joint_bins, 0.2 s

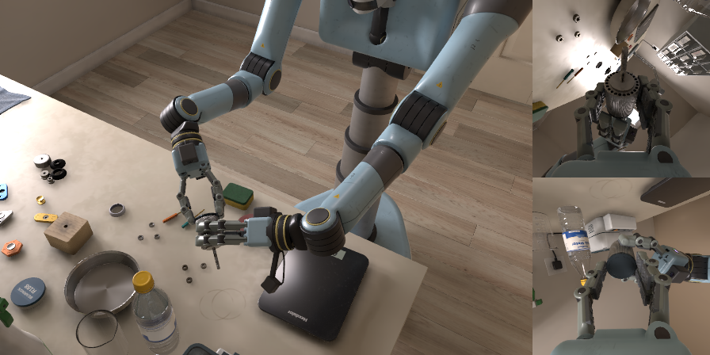R joints 24 4 85 56 -63 -47, 637 -108 158, 60 70 -39, -71 69 14, 43. L joints 46 -11 41 -118 63 40, 662 -85 140, 29 -90 -33, 63 -8 77, 43. Torso joints 441. Camera 1063 297 835, -60 -37 -70, -53 85 0

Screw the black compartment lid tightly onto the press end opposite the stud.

127 127 129 128 129 211 76 128 128 128 128 128 128 76 128
